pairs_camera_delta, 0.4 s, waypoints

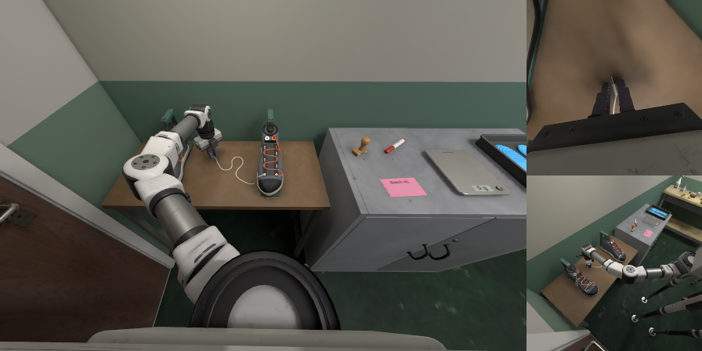R -239 -96 842, -1 63 77, 69 -56 46, 15. Base. Camera 603, 0 -63 -77

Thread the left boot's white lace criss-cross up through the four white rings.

position x=+11 y=+9 z=-5 | base forward=+0 left=+0 turn_left=+0.0
